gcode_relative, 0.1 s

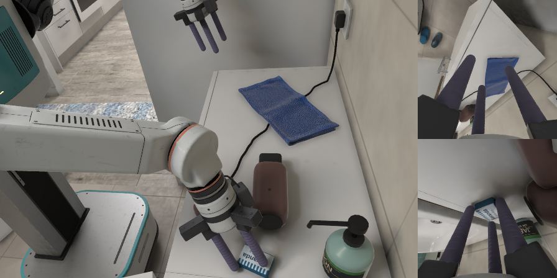R 774 -357 23, 37 -21 -91, 3 98 -22, 48. L 637 244 159, 29 1 -96, 66 73 21, 65. Camera 818 -636 563, -21 73 -65, 98 16 -13

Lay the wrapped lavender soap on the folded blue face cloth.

T1 G91 G1 X-1.7 Y-0.4 Z11.9 A0.3 B0.0 C0.0 S42.2
T2 G91 G1 X0.5 Y-0.1 Z-0.2
